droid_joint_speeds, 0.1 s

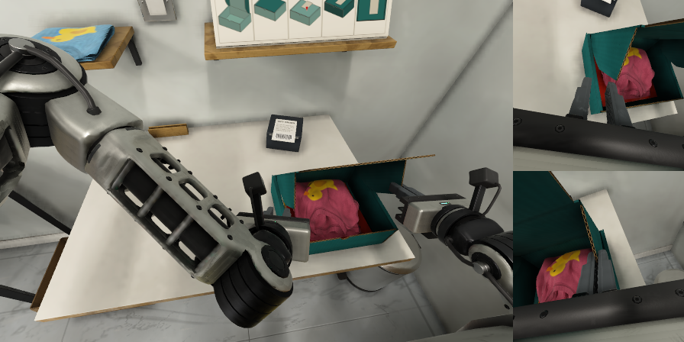R joints -45 27 24 138 -154 35 14, 349 -354 956, 88 -2 -47, -4 -100 -4, 2. L joints 91 -4 -119 128 -152 89 130, 314 -80 972, 68 -31 -66, -31 -94 12, 21. Torso joints 478. Base. Head -8 50. Camera 116 -10 1346, 64 -9 -77, -14 -99 0

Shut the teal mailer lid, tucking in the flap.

[0.00, 0.00, 0.00, -0.01, 0.00, -0.01, 0.00, 0.97, -0.04, 0.31, 0.42, -0.04, 0.64, -0.37, -0.20, 0.81, 0.002, 0.000, 0.000, 0.00, 0.00, 0.00]
